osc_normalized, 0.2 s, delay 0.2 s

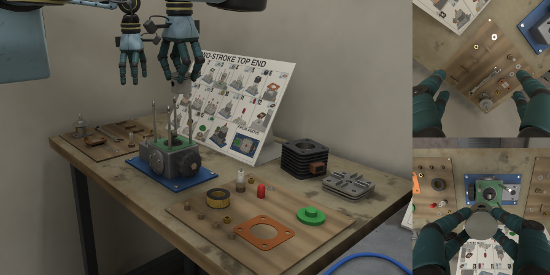R 450 17 252, 0 0 -100, -1 100 0, 28, tips 19 -22 130, 19 23 130, -19 24 131, -19 -23 130. L 511 346 194, 0 0 -100, -70 -71 0, 103, tips 19 60 131, 19 -60 131, -19 -60 131, -19 60 131. Base. Camera -68 -682 412, 61 71 -34, 76 -65 0

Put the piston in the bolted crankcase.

[-0.008, 0.017, -0.012, 0.000, 0.000, 0.000, 0.76, 0.000, 0.000, 0.000, 0.000, 0.000, 0.000, 0.000, 0.000, 0.000, 0.000, 0.000, 0.000, 0.000, -0.002, 0.000, 0.000, 0.000, 0.000, -0.84, 0.000, 0.000, 0.000, 0.000, 0.000, 0.000, 0.000, 0.000, 0.000, 0.000, 0.000, 0.000, 0.000, 0.000, 0.000]
